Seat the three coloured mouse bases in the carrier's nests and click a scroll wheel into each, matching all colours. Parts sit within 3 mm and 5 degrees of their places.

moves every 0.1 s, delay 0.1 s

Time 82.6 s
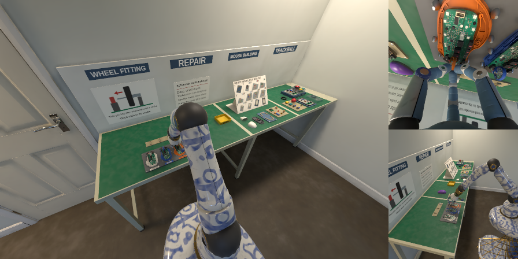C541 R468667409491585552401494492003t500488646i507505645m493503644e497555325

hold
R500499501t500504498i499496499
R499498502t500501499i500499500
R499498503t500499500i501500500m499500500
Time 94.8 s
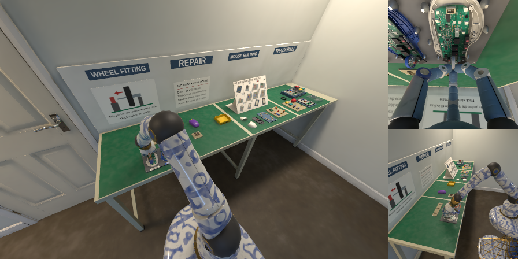C541 R427667389481587546402478501002t500489646i509506645m495503644e480558317

R500500500500506500500
R499500499500501500500
R500500499500494500500
R500500500500499500500
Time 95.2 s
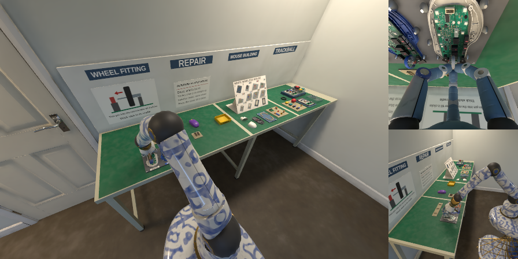C541 R427667389481587546402478501002t500489646i509506645m495503644e480558317

R500500500500506500500
R499500500500501500500
R500499500501494500500
R501499500500499500500
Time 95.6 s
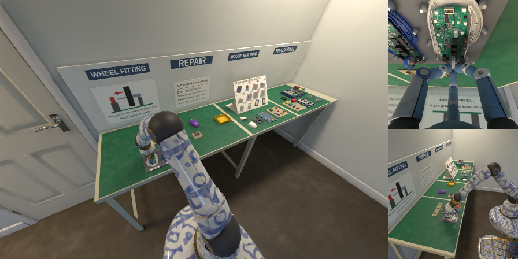C541 R426667389481587546402478501002t500489646i509506645m495503644e480558317

R499499499500506500500
R499500500500501500500
R500499500500493500500
R501499500500496500500
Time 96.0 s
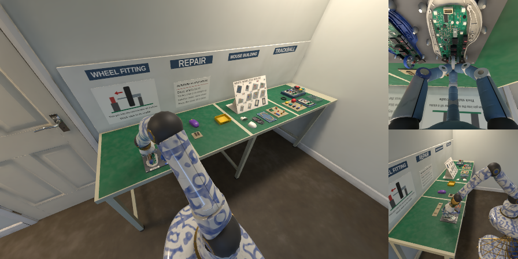C541 R426667389481587547402478501002t500489646i509506645m495503644e480558317

R500500500500502500500
hold
R500500500500502500500
hold
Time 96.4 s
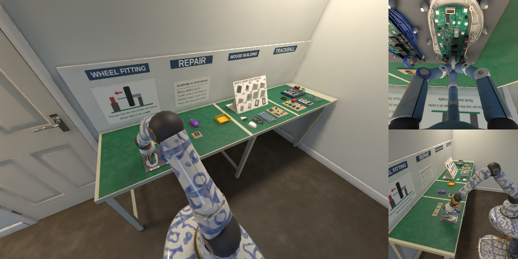C541 R426667389481587547402478501002t500489646i509506645m495503644e480558317

hold
hold
R500499501t500502500i498497499m501499500
R500498502t500499500i499500500m501500500
R500498502i501500500m499501500
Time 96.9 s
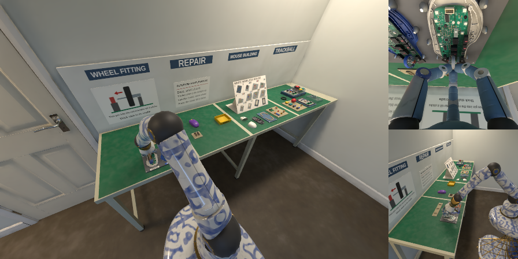C541 R426667389482587547402478502003t500489646i510506646m495503644e480558317

R499497502t500498500i501501500m498501500
R499497503t500498500i502501500m497502500
Rt500497499i503502499m497502500
R500502501499499502500t500492500i508505500m489506501
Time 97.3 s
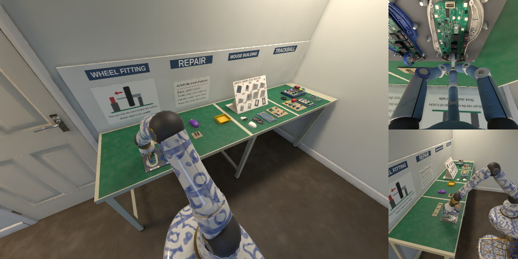C541 R426666390482587547402478502006t500487646i511506646m494504644e480558318

R499504500499499503500t500489500i510506500m486508502
R499505499i509505501m487507502
R498504498499500501500m492505502
R497502498t500498501m496502501
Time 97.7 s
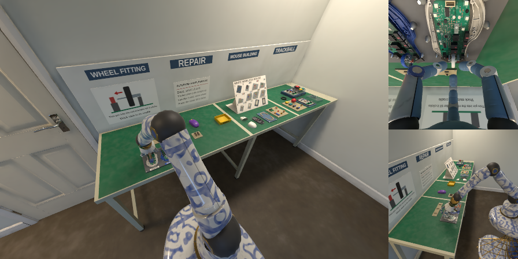C541 R425667390479586546403476501025t500478646i518511646m484509645e481558319

R498500499
R498500499m499501500
R498500499
R498500499
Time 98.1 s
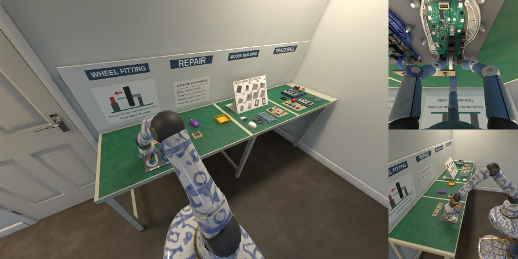C541 R425668389479587545403476502034t500475647i522513646m478512646e481559319

R498500499500499501500t500499499
R498500499
R499500499500500500500t500500499
R502500500
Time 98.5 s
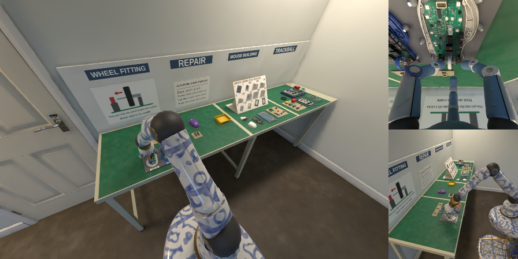C541 R424668389478587545403475501036t500473647i522513646m478513646e481559319

R504498502t500501500
R505497502t500501500
R503496502
R502497501
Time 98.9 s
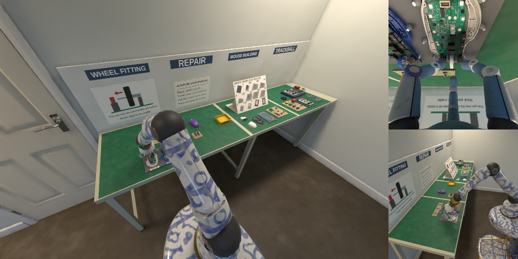C541 R425667389478587545403475501036t500474646i522513646m478513646e481558319

hold
hold
hold
R500492500t500494500i506503500m494503500
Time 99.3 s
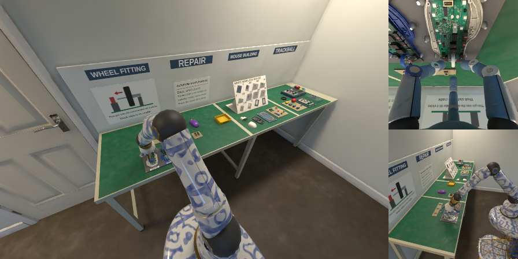C541 R425667390478587545403475501035t500474646i522513646m478513646e482558319

R501482500t500488500i511506500m489506500
R505473501
R510469502
R519468503
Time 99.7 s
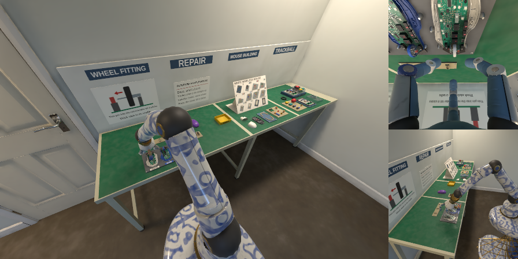C541 R427658390478587545403475501056t500463646i531518646m469518646e486555318

R526469504
R524476504
R518483503
R509492502
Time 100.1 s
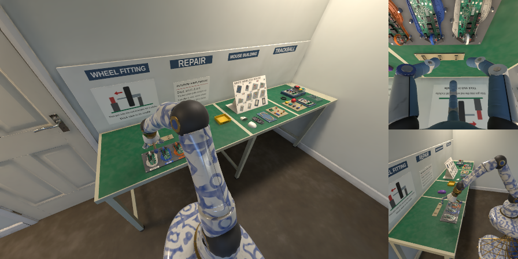C541 R435648391478586545403475501060t500462646i533519646m467519646e496548315

R503497501
hold
R500500500
hold
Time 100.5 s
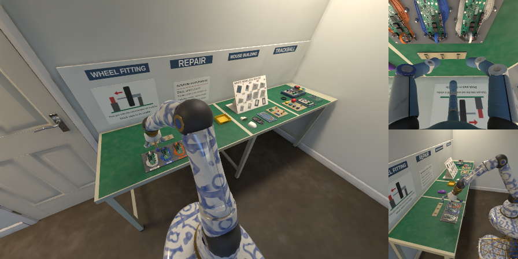C541 R438645392478587545403475501060t500462646i533519646m467519646e499547314

hold
hold
hold
hold
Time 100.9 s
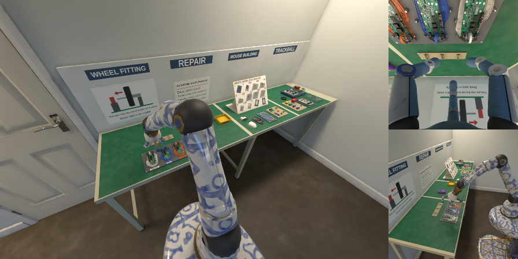C541 R438645392478587545403475501060t500462646i533519646m467519646e499547314

hold
hold
hold
hold
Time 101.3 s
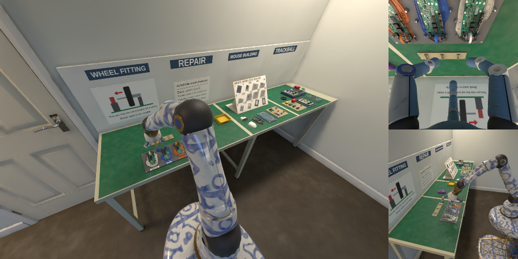C541 R438645392478587545403475501060t500462646i533519646m467519646e499547314

done
